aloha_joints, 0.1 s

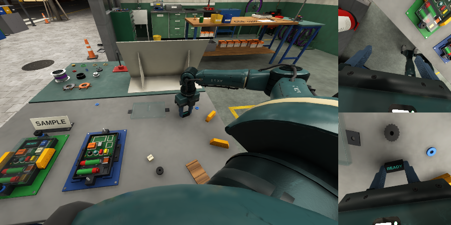R joints 68 73 -80 100 -99 80 37, 424 -401 20, 0 0 -100, -16 -99 1, 45. L joints -24 119 26 97 116 -86 19, 421 416 237, 0 0 -100, 0 -100 0, 110. Torso joints 397. Base. Head -37 44. Camera 95 -49 478, 58 -43 -69, -60 -80 0
[-0.421, 2.082, 0.450, 1.695, 2.028, -1.494, 0.326, 1.00, 1.185, 1.269, -1.401, 1.746, -1.720, 1.402, 0.640, 0.41, 0.397, 0.000, 0.000, 0.000, -0.640, 0.768]

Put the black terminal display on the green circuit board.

[-0.421, 2.081, 0.450, 1.695, 2.028, -1.494, 0.326, 1.00, 1.190, 1.271, -1.397, 1.750, -1.716, 1.410, 0.640, 0.32, 0.397, 0.000, 0.000, 0.000, -0.640, 0.768]
